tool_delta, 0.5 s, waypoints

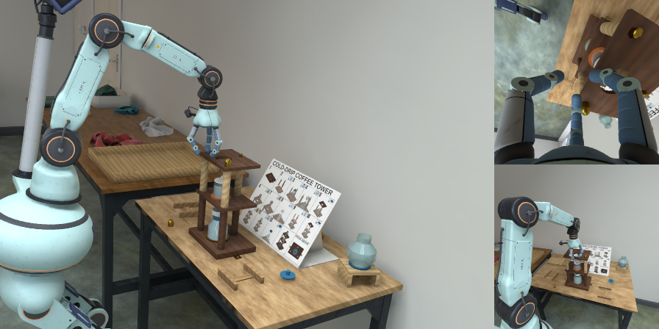R -99 470 1619, 1 100 0, 92 -1 39, 44, tips 0 -30 146, 26 15 146, -26 15 147. Base. Camera 839, 3 30 95, 100 -9 0

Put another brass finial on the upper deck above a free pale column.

R619449565500501492500t500500500i500500500m500500500 B500500500
